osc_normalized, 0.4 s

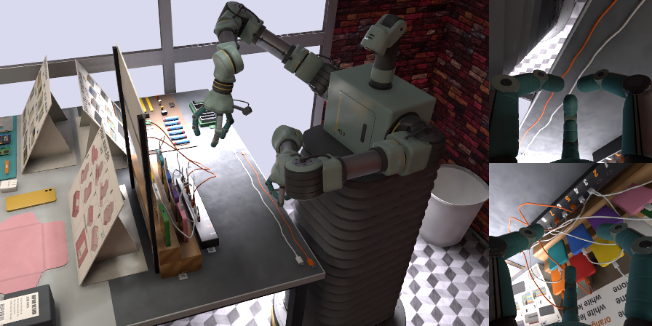R 471 -217 278, 26 5 -96, 94 20 27, 72, tips 0 -44 147, 38 22 147, -38 22 146. L 291 -72 60, 0 0 -100, 63 78 0, 18, tips 0 18 132, 15 -8 133, -14 -8 132. Base. Camera 1034 943 1116, -41 -70 -59, -87 49 3

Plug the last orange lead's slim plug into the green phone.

[0.002, -0.020, 0.093, -0.007, 0.017, 0.056, -0.01, 0.000, 0.000, 0.000, 0.000, 0.000, 0.000, 0.000, 0.000, 0.000, 0.008, -0.002, -0.018, 0.000, 0.000, 0.000, 0.74, 0.000, 0.000, 0.000, 0.000, 0.000, 0.000, 0.000, 0.000, 0.000, 0.000, 0.000, 0.000]
